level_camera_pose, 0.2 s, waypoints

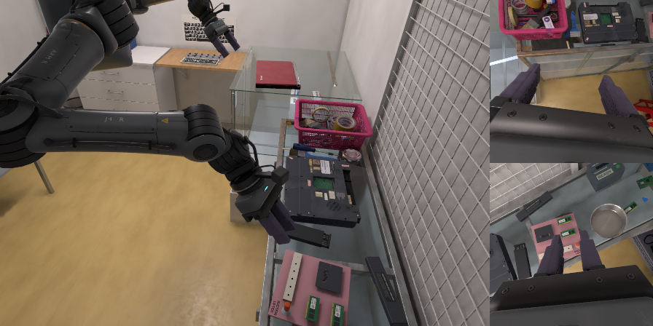R 93 496 422, 58 77 -28, -44 0 -90, 28. L -50 394 1289, 61 74 -28, -41 0 -91, 94. Base. Camera 1758, 1 60 80, 100 -2 0
R523624355558577472456500410028 L487599572561574472459500409094 B500500500

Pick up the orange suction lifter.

R523628355 L488602572561574472459500409094 B500499500
